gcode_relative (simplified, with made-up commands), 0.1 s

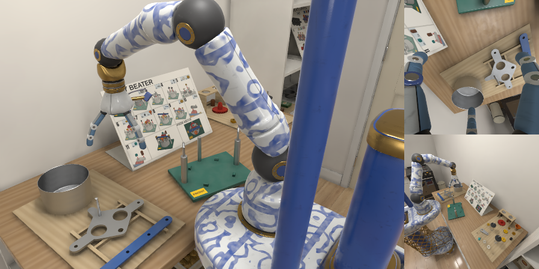R 507 113 1081, -1 0 -100, -56 83 0, 142, tips 0 -91 142, 78 45 141, -78 45 141. Base. Camera -211 557 1526, 59 -66 -47, -74 -67 0

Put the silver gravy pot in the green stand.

G91 G1 X11.5 Y19.2 Z-7.8 A0.0 B0.0 C2.4 S142.1
